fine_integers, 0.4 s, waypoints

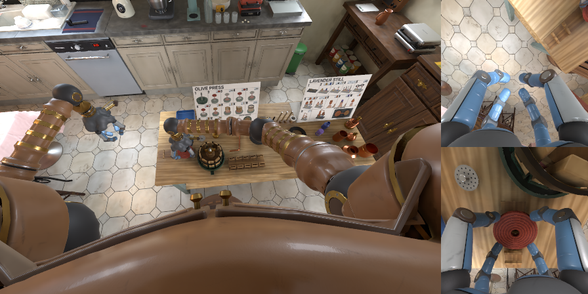R 512 180 848, 0 0 -100, -71 71 0, 93, tips 0 -54 178, 57 0 178, 1 58 178, -55 0 178. L 572 521 1024, 0 0 -100, 0 -100 0, 34, tips 0 27 179, 27 0 179, 0 -27 179, -27 0 179. Base. Camera 97 -2 1743, 42 -5 -91, -11 -99 0
51222,18004,84793,11987,-29010,38,9269,0,-5432,17825,5711,21,17809,66,5797,17846,-5545,0,17814,57196,52084,102401,31411,6,-37,3438,0,2703,17874,2693,-1,17888,-2,-2695,17889,-2698,2,17885,0,0,0

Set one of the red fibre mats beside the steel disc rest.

51127,17947,83019,11986,-29024,4,7773,0,-4354,17533,4065,164,17409,268,3981,17429,-4342,5,17551,57196,52085,102401,31421,5,-21,3423,0,2727,17864,2706,-1,17866,-2,-2708,17867,-2711,2,17863,-24,1,-3
